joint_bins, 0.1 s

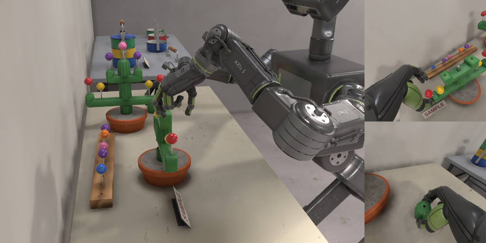R joints 142 123 -127 100 55 -60 53, 357 -637 35, 37 22 -90, 50 -86 0, 43, tips 15 16 125, 24 74 126, 6 73 126, -10 40 66, -21 39 60. L joints 98 29 -67 108 74 -90 66, 466 23 266, -2 -17 -99, -97 23 -2, 49, tips 15 -15 124, 24 -79 125, 7 -79 126, -10 -40 66, -21 -39 60. Torso joints 285. Base. Camera 754 917 640, -30 -87 -40, -95 32 0

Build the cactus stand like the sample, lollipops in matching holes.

128 128 128 128 128 128 128 76 128 132 127 128 128 128 128 126 127 128 128 127 128 128 128 128 128 128 128 128 128 128 131 128 128 128 128 128 128 128 128 128 128 128 128 128 128 128 128 128 128 128
